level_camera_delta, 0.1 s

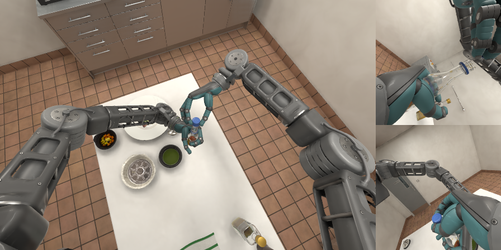R 29 502 206, -12 46 -88, -99 5 16, 26, tips 17 31 124, 22 65 125, 5 80 126, -13 81 122. L 38 631 145, 26 -7 -96, -97 -7 -25, 1, tips 14 -13 124, 20 -29 98, 6 -30 89, -9 -30 87. Base. Head 11 69. Camera 981, 0 93 36, 100 0 0

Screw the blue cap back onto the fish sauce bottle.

R500501499502500501485t505525491i498477490m500500500r500500500 L500500500500500500499t499497500i500504496m500501497r500501495 B500500500
